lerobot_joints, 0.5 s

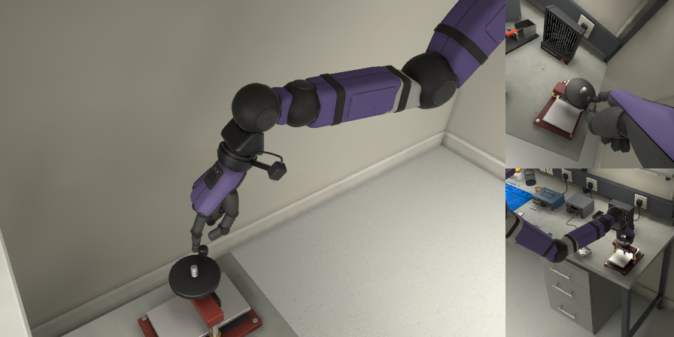R joints 15 28 70 -7 -76 3, 583 -124 996, -25 5 -97, 95 -18 -25, 0, tips 33 78 95, 27 113 114, 5 29 74, -8 26 68, -19 28 65. Torso joints 478. Camera 854 332 1562, -45 -63 -63, -82 57 2
{"j1.pos": 14.9, "j2.pos": 28.2, "j3.pos": 70.3, "j4.pos": -7.3, "j5.pos": -76.2, "j6.pos": 3.2, "grip.pos": 0, "thumb_x.pos": 33.0, "thumb_y.pos": 77.8, "thumb_z.pos": 94.9, "index_x.pos": 27.0, "index_y.pos": 113.3, "index_z.pos": 113.9, "middle_x.pos": 5.4, "middle_y.pos": 28.7, "middle_z.pos": 74.0, "ring_x.pos": -7.9, "ring_y.pos": 25.9, "ring_z.pos": 68.5, "little_x.pos": -19.0, "little_y.pos": 28.5, "little_z.pos": 64.6, "t1.pos": 477.9}

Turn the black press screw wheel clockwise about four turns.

{"j1.pos": 8.1, "j2.pos": 26.1, "j3.pos": 73.7, "j4.pos": 3.6, "j5.pos": -77.8, "j6.pos": -1.2, "grip.pos": 0, "thumb_x.pos": 33.4, "thumb_y.pos": 78.3, "thumb_z.pos": 94.7, "index_x.pos": 29.8, "index_y.pos": 106.8, "index_z.pos": 116.9, "middle_x.pos": 5.3, "middle_y.pos": 28.5, "middle_z.pos": 74.0, "ring_x.pos": -8.1, "ring_y.pos": 25.9, "ring_z.pos": 68.1, "little_x.pos": -18.1, "little_y.pos": 28.7, "little_z.pos": 65.2, "t1.pos": 477.9}
